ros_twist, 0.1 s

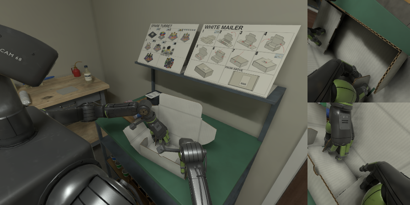R 465 -195 956, 18 8 -98, 88 43 19, 96, tips 14 -27 116, 23 112 122, 1 71 128, -12 70 122, -20 35 57. L 533 -9 914, 34 30 -89, 6 94 34, 20, tips 28 -47 120, 24 -59 122, 4 -105 125, -12 -107 122, -26 -84 108. Base. Camera -3 -370 1501, 72 50 -48, 57 -82 -1

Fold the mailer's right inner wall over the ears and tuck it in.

right_twist: {linear: {x: -0.023, y: 0.014, z: -0.049}, angular: {x: -0.20, y: 0.45, z: 0.20}}
right_gripper: {position: 0.089}
right_thumb: {thumb_x: 0.000, thumb_y: 0.000, thumb_z: 0.000}
right_index: {index_x: 0.000, index_y: 0.000, index_z: 0.000}
right_middle: {middle_x: 0.000, middle_y: 0.000, middle_z: 0.000}
right_ring: {ring_x: 0.000, ring_y: -0.009, ring_z: 0.000}
right_little: {little_x: 0.000, little_y: 0.000, little_z: 0.000}
left_twist: {linear: {x: 0.000, y: 0.000, z: 0.000}, angular: {x: 0.00, y: 0.00, z: 0.00}}
left_gripper: {position: 0.004}
left_thumb: {thumb_x: 0.000, thumb_y: 0.000, thumb_z: 0.000}
left_index: {index_x: 0.000, index_y: 0.000, index_z: 0.000}
left_middle: {middle_x: 0.000, middle_y: 0.000, middle_z: 0.000}
left_ring: {ring_x: 0.000, ring_y: 0.000, ring_z: 0.000}
left_little: {little_x: 0.000, little_y: 0.000, little_z: 0.000}
cmd_vel: {linear: {x: 0.000, y: 0.000}, angular: {z: 0.00}}
